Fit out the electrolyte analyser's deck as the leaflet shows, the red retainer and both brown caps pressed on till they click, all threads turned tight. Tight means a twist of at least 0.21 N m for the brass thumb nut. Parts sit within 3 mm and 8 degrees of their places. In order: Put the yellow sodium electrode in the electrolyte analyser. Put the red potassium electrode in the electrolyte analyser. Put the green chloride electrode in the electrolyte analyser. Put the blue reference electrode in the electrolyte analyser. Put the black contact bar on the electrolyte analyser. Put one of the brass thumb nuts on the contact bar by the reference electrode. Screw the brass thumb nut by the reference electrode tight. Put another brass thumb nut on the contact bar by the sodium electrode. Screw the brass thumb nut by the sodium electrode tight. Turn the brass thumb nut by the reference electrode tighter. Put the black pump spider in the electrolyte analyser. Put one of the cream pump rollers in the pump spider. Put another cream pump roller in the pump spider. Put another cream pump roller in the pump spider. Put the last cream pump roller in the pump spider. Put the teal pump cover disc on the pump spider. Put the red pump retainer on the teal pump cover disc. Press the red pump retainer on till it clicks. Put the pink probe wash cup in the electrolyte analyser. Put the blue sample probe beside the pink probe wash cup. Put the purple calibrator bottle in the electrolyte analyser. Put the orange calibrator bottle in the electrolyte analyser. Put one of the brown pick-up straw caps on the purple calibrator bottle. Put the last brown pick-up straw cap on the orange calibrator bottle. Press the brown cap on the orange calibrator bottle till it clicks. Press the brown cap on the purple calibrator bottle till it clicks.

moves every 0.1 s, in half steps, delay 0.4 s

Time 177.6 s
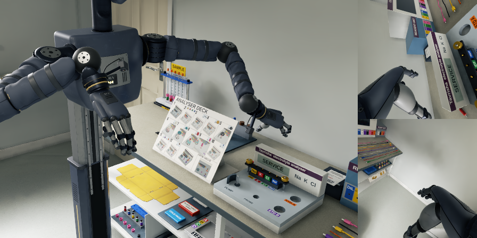C523 R465606470500600500571500429096t515488623i521606624m504606625r487607622l472604602e379592470 L604658607518574565403500526096t515512623i523398626m506394625r490460566l479461559e555587657

B500500569
B500500560
B500500549
B500500536
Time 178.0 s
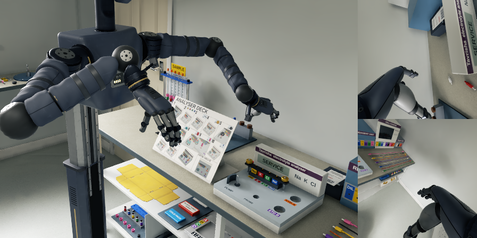C523 R492606482500600500583500445096t515488623i521606624m504606625r487607622l472604602e408592464 L600658644504574567400500506096t515512623i523398626m506394625r490460566l479461559e540587683

R497500495 L499498496 B500500522
hold
R497500495 L500498493500502500500
hold
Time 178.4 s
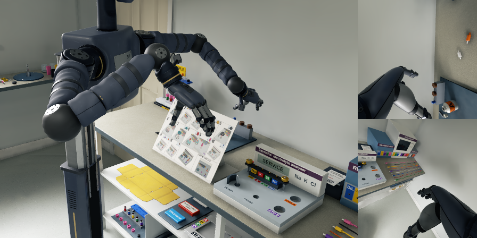C523 R515606499500600500593500463096t515488623i521606624m504606625r487607622l472604602e434592463 L587658680490575566401500484096t515512623i523398626m506394625r490460566l479461559e524587702

hold
hold
hold
hold
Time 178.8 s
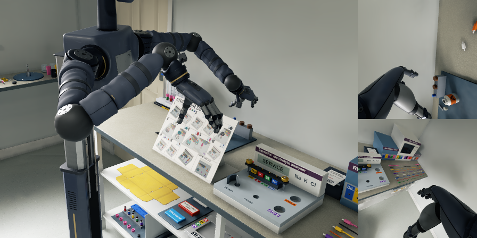C523 R519606502500600500594500467096t515488623i521606624m504606625r487607622l472604602e439592463 L584658685487575565402500481096t515512623i523398626m506394625r490460566l479461559e520587706

E487500
E459501
E425501
E396502
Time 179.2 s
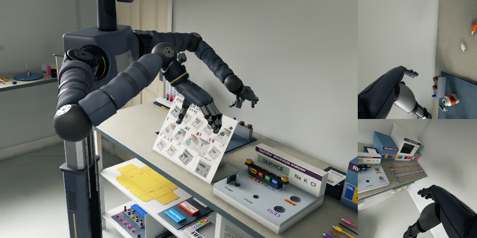C523 R519606502500600500594500467096t515488623i521606624m504606625r487607622l472604602e439592463 L584658685488575565402500481096t515512623i523398626m506394625r490460566l479461559e520587706

E383502
E388502
E413502
E447501
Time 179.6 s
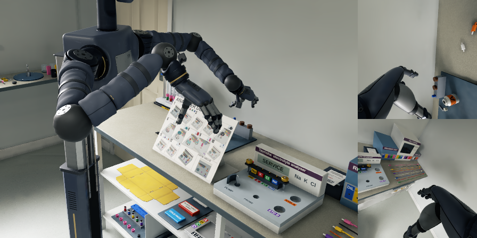C523 R519606502500600500594500467096t515488623i521606624m504606625r487607622l472604602e439592463 L584658685488575566402500481096t515512623i523398626m506394625r490460566l479461559e520587706

hold
hold
hold
hold
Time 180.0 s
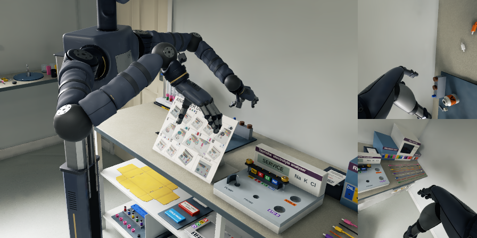C523 R519606502500600500594500467096t515488623i521606624m504606625r487607622l472604602e439592463 L584658685488575565402500481096t515512623i523398626m506394625r490460566l479461559e520587706

hold
hold
L492508506498492499500t500492502i500501500m500503500
L485516514494482498500t500490502i500502500m500511500
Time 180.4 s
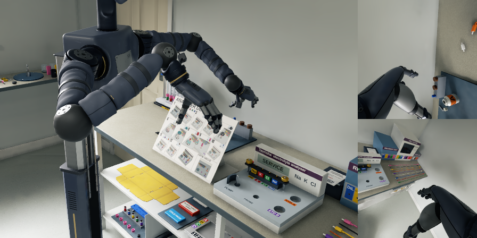C523 R519606502500600500594500467096t515488623i521606624m504606625r487607622l472604602e439592463 L584658685488575565402500481096t515512623i523398626m506394625r490460566l479461559e520587706

L478524523490472497500t500491501
L473528527489464496500i501498499m500505500
L468532530489456495500i501497498m500502500
L467532532487450494500i501496498
L468532530488450492500t500496500i500493498m500502500
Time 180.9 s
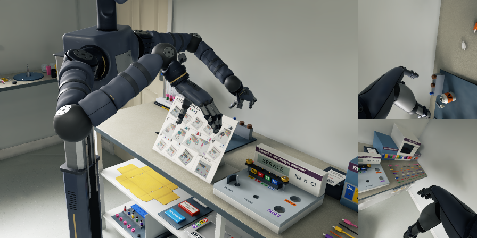C523 R519606502500600500594500467096t515488623i521606624m504606625r487607622l472604602e439592463 L582660686484576563403500475091t515506624i523403627m506398625r490460566l479461559e520587706

L470530530488450490500t500484501i500499500m500507500r500500498l500500499
L470530530488450490500t500501500i500496498m501500500r500500501l500500501
L470528528489450488500m500498500r500500501l500500501e491502508
L471528526492450487500i500497498r500500501
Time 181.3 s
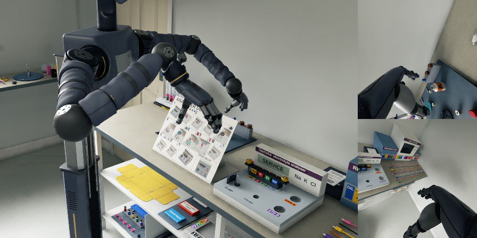C523 R519606502500600500594500467096t515488623i521606624m504606625r487607622l472604602e439592463 L575668692468583546418500443082t515502624i524405627m506404625r490460566l479461559e519590707

L471526526492450487500i500497498
L471526526493450487500t500501500i500496498
L471526526494450486500
L469528526497450484500t500487501i500497499m500506500r500500498l500500499
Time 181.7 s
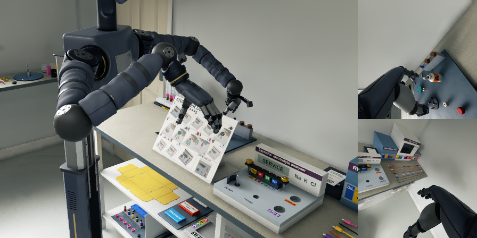C523 R519606502500600500594500467096t515488623i521606624m504606625r487607622l472604602e439592463 L568674698462589526444500417080t515500625i523404627m507405625r490460566l479461560e517592708

L469528526498450485500t501473500i500504501m500513499r500500497l501500497
L469526526498450485500t502462496i500511501m500518498r500500497
L469526524500450485500t500512499i501494498m500494500r500500501l500500501
L468528523503450484500i501491497
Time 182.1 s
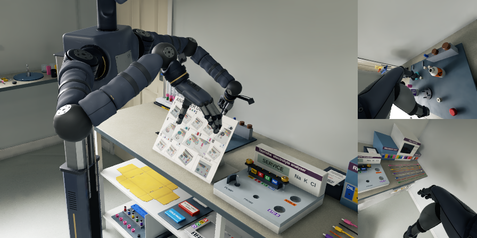C523 R519606502500600500594500467096t515488623i521606624m504606625r487607622l472604602e439592463 L562680703465593508479500402082t515502625i523405627m506405625r490460566l479461560e514593710

L468528523503450484500i501492497
L467528525505450485500i500500499r500500501e491500508
L466530527506450487500
L464532527506450487500i500501500
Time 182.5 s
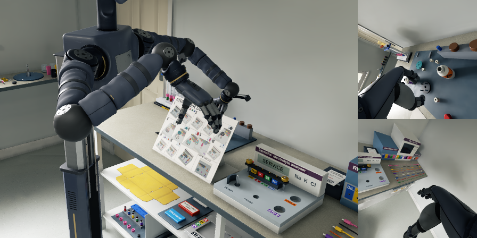C523 R519606502500600500594500467096t515488623i521606624m504606625r487607622l472604602e439592463 L555686707475597496516500401058t516483625i523407627m506413625r490460565l479461558e511595713

L463534526508450488500
L463536526510452488500
L463540524509456490500
L468544521509464492500
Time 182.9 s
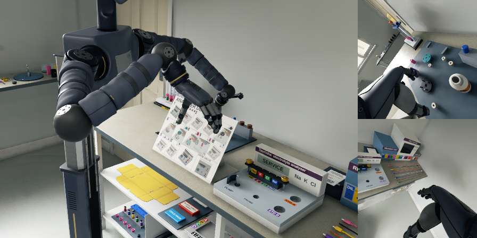C523 R519606502500600500594500467096t515488623i521606624m504606625r487607622l472604602e439592463 L549693713488599493551500414082t515502624i524404626m506405625r490460566l478461560e509595714

L476548518506472494500
L484540512503484497500
L492526506503492499500
L497512501
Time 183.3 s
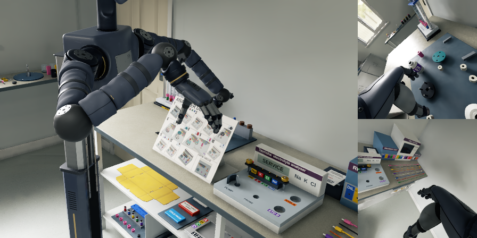C523 R519606502500600500594500467096t515488623i521606624m504606625r487607622l472604602e439592463 L541701718498600498577500436082t515502624i524405625m506405625r490460566l478461560e507598715

hold
hold
L501510498t500496500i500504500m500504500
L499522497497502501500t500495500m500505500
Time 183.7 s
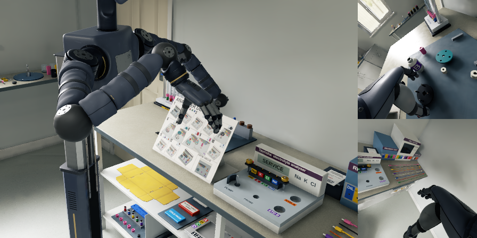C523 R519606502500600500594500467096t515488623i521606624m504606625r487607622l472604602e439592463 L539709721500600500584500445082t515502624i524405625m506405625r490460566l478461560e507602714

L499528497t500495500i500505500m500505500
L501528498500502500500t500499500i500501500m500501500
L500524500t500494500i500503500m500503500r500500499l501500499
L500516500t500498500i500501500m500501500r500499500l501500500
Lt500492500i500504500m500504500r500500499l500500499
